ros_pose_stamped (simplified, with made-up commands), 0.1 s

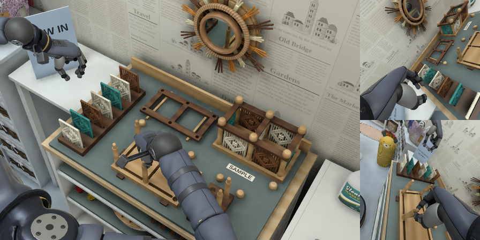R 434 -83 937, 1 6 -100, 40 91 5, 2, tips 15 33 124, 16 55 126, 6 45 63, -10 42 56, -22 42 51. L 469 257 1016, 0 0 -100, -96 26 0, 20, tips 15 -30 124, 24 -64 125, 6 -65 125, -10 -40 66, -21 -39 60. Base. Camera -23 -618 1931, 48 43 -76, 68 -74 1
right_pose: {position: {x: 0.4344, y: -0.0830, z: 0.9375}, orientation: {x: -0.206, y: -0.978, z: -0.028, w: 0.003}}
right_gripper: {position: 0.0017}
right_thumb: {thumb_x: 0.0145, thumb_y: 0.0334, thumb_z: 0.1242}
right_index: {index_x: 0.0162, index_y: 0.0551, index_z: 0.1257}
right_middle: {middle_x: 0.0065, middle_y: 0.0450, middle_z: 0.0630}
right_ring: {ring_x: -0.0104, ring_y: 0.0424, ring_z: 0.0558}
right_little: {little_x: -0.0221, little_y: 0.0419, little_z: 0.0507}
left_pose: {position: {x: 0.4692, y: 0.2567, z: 1.0160}, orientation: {x: 0.607, y: -0.795, z: 0.001, w: 0.000}}
left_gripper: {position: 0.0197}
left_thumb: {thumb_x: 0.0151, thumb_y: -0.0297, thumb_z: 0.1244}
left_index: {index_x: 0.0239, index_y: -0.0644, index_z: 0.1253}
left_middle: {middle_x: 0.0060, middle_y: -0.0646, middle_z: 0.1254}
left_ring: {ring_x: -0.0099, ring_y: -0.0400, ring_z: 0.0664}
left_little: {little_x: -0.0212, little_y: -0.0390, little_z: 0.0598}
base: {forward: 0.0000, left: 0.0000, turn_left: 0.000}

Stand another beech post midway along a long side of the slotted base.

right_pose: {position: {x: 0.4378, y: -0.0896, z: 0.9598}, orientation: {x: -0.206, y: -0.978, z: -0.028, w: 0.002}}
right_gripper: {position: 0.0069}
right_thumb: {thumb_x: 0.0151, thumb_y: 0.0290, thumb_z: 0.1241}
right_index: {index_x: 0.0152, index_y: 0.0617, index_z: 0.1257}
right_middle: {middle_x: 0.0065, middle_y: 0.0451, middle_z: 0.0634}
right_ring: {ring_x: -0.0105, ring_y: 0.0420, ring_z: 0.0567}
right_little: {little_x: -0.0216, little_y: 0.0419, little_z: 0.0506}
left_pose: {position: {x: 0.4684, y: 0.2568, z: 1.0167}, orientation: {x: 0.607, y: -0.795, z: 0.001, w: 0.000}}
left_thumb: {thumb_x: 0.0152, thumb_y: -0.0295, thumb_z: 0.1244}
left_index: {index_x: 0.0242, index_y: -0.0640, index_z: 0.1257}
left_middle: {middle_x: 0.0060, middle_y: -0.0648, middle_z: 0.1255}
left_ring: {ring_x: -0.0100, ring_y: -0.0400, ring_z: 0.0663}
left_little: {little_x: -0.0206, little_y: -0.0390, little_z: 0.0598}
